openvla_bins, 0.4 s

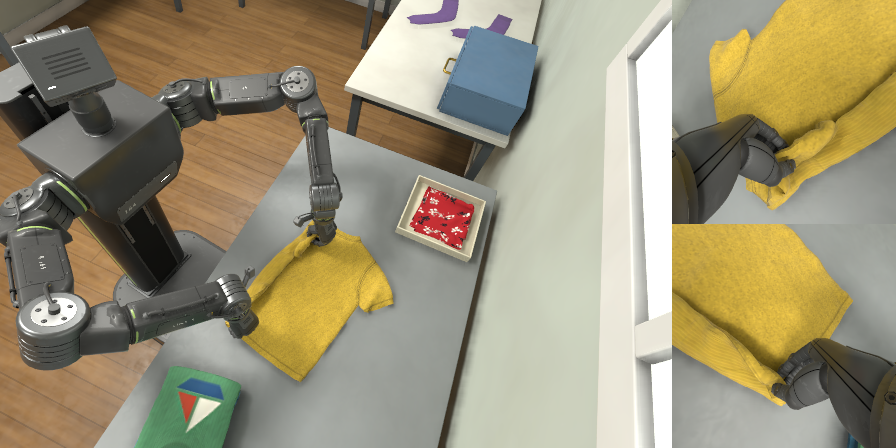R -249 234 971, -55 13 83, 61 74 29, 1, tips 14 35 103, 18 48 105, 4 48 105, -10 43 102, -24 45 92. L -73 37 1112, -55 13 83, -61 -74 -28, 3, tips 14 -35 102, 17 -50 104, 4 -50 104, -11 -47 102, -23 -48 92. Base. Camera 1797, 10 -53 -84

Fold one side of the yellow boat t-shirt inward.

129 130 127 128 128 128 1 128 128 128 128 128 128 128 128 128 128 128 128 128 128 128 134 128 129 128 128 128 0 128 128 128 128 128 128 128 128 128 128 128 128 128 128 128 128 128 128
